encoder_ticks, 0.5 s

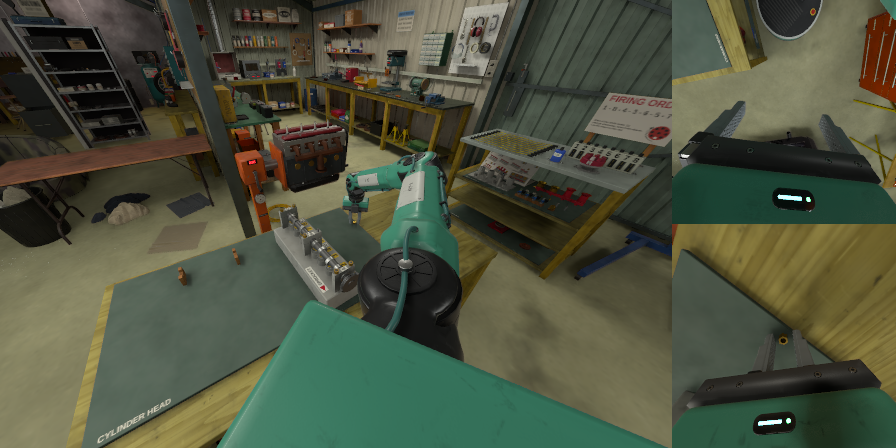R joints 78 87 -113 55 -68 61 37, 352 -870 27, 0 0 -100, -97 -26 0, 27. L joints 159 55 -115 110 -43 110 -91, 377 296 575, -1 0 -100, -57 82 1, 110. Torso joints 722. Base. Head -66 38. Camera 89 -80 665, 32 -71 -62, -91 -41 0
2931,3043,763,2668,1273,2745,2463,27,3862,2677,739,3298,1560,3297,1009,110,722,0,0,2048,1302,2484

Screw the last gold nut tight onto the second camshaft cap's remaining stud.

2930,3041,763,2665,1276,2746,2462,0,3862,2677,739,3298,1560,3297,1009,110,722,0,0,2048,1303,2484
